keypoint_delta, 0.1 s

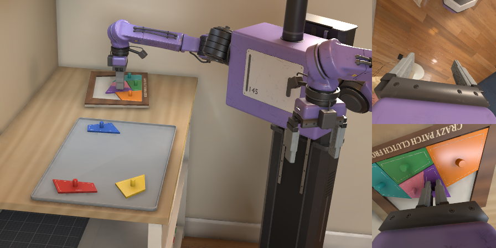R -206 850 2146, 0 100 0, 0 0 -100, 12. L 303 593 1156, 0 100 0, 96 0 29, 94. Camera 1685, 2 42 91, 100 -5 0

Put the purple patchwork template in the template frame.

R500500500500500520501500480 L500500500
